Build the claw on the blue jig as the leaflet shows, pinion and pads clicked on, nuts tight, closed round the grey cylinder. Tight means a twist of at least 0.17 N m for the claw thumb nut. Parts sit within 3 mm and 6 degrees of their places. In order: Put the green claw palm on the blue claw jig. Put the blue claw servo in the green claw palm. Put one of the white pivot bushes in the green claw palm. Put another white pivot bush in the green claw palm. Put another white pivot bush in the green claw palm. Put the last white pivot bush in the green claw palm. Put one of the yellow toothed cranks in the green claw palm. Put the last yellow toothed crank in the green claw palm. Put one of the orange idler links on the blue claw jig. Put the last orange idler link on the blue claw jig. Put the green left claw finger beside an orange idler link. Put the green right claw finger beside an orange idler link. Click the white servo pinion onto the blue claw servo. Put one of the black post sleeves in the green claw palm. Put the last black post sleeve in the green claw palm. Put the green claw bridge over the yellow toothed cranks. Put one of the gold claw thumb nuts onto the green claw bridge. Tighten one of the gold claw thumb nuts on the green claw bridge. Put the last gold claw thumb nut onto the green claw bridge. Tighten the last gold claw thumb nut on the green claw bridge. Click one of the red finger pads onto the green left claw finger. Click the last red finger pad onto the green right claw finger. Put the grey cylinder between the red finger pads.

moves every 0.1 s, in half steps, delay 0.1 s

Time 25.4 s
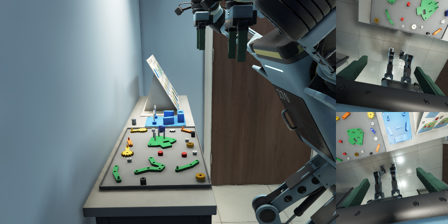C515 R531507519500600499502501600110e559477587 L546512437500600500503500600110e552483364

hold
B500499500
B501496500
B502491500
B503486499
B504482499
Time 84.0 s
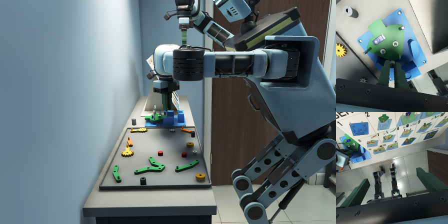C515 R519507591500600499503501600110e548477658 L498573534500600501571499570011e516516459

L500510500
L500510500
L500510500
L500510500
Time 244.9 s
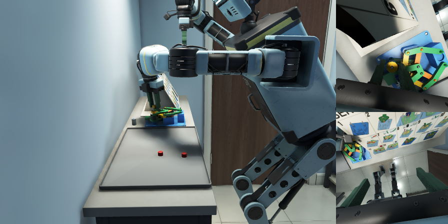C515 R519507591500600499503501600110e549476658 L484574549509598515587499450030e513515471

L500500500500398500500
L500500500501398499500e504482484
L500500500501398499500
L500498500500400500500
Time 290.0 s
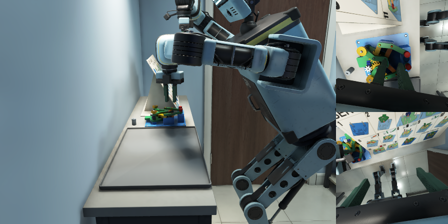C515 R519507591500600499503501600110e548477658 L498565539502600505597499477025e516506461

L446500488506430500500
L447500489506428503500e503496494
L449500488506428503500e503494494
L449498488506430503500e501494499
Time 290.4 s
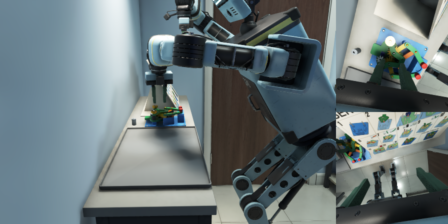C515 R519507591500600499503501600110e548477658 L487565536498600509595499531033e517506459

L446498488507430504500e501494499
L446500488506430505500e500494503
L444506487504430504500e498500509
L444510487503430506500e496502513
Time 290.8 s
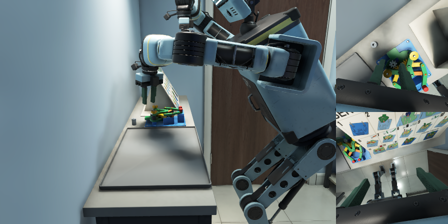C515 R519507591500600499503501600110e548477658 L475565534490599510566499575033e516505460

L444520484503430506500e494504519
L447530484503430506500
L460542487502440507500
L477548492500452506500
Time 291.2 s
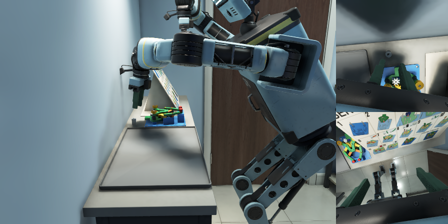C515 R519507591500600499503501600110e548477658 L463570530482598504520500598033e515507464

L490532496500474503500
hold
hold
L500498500500500500500
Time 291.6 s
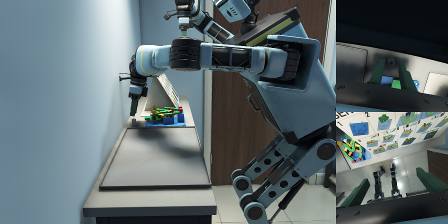C515 R519507591500600499503501600110e548477658 L461576530480598501503500600033e515509465

hold
L500502500
L501516501
L501532501
L500536500
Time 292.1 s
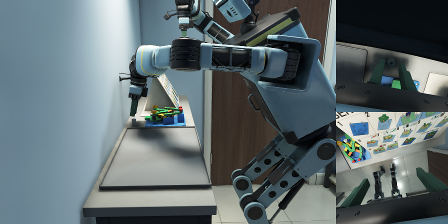C515 R519507591500600499503501600110e548477658 L461578530480598501503500600033e514511466

L500528500
L500516500
L501506499500500500467
Le500490503
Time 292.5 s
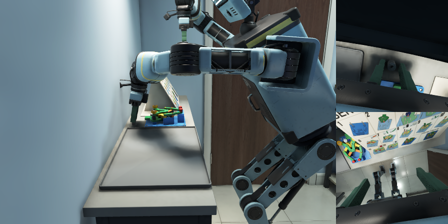C515 R519507591500600499503501600110e548477658 L461583530480598501503500600033e514513466

L500500500
hold
L501498501
L501472501499508501500
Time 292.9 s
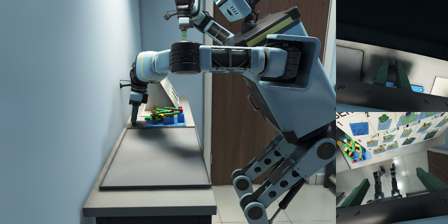C515 R519507591500600499503501600110e548477658 L461583530480598501503500600018e514512466

L504446501497520500500
L516420504494540500500
L533408506494558500500
L554418509493570502500e516458468
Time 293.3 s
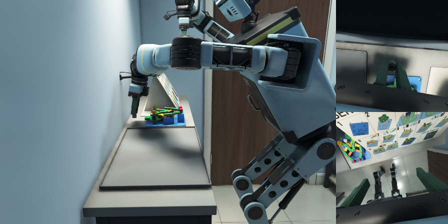C515 R518507591500600499503501600110e548476658 L464570530480598503525503597018e516505462

L574444511492574503500e517464467
L585472514493574505500e517476464
L591488516493574505500
L595498515495574506500
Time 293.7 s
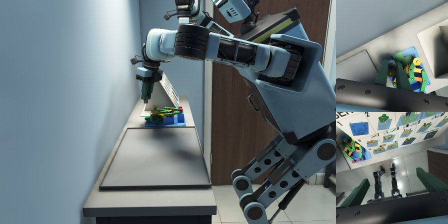C515 R519507591500600499503501600110e548477658 L480559533480597509572509568018e519499455

L597502516496572504500
L603506516497572506500e509500478
L603514516497568506500e506500484
L578524512499550504500
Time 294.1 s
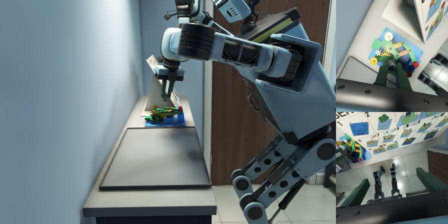C515 R519507591500600499503501600110e548477658 L502559536482597517597515520018e521499450

L549532509500530503500
L521522503500514500500
L507508501
hold
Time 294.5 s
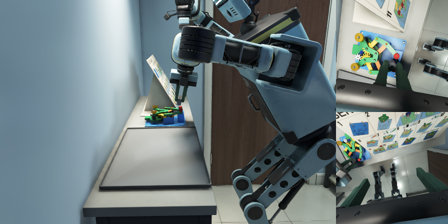C515 R518507591500600499503501600110e548477658 L511564538484597520599516500018e521502450

hold
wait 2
L499502501501502499500
L500506500
L499508499
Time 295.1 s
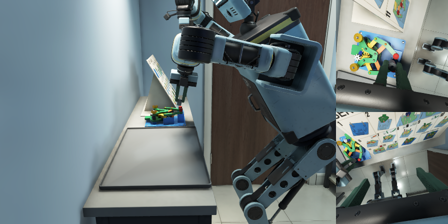C515 R519507591500600499503501600110e548477658 L511564538485597521599515499018e521502449

L500510500
L500512500
L500512500
L500512500
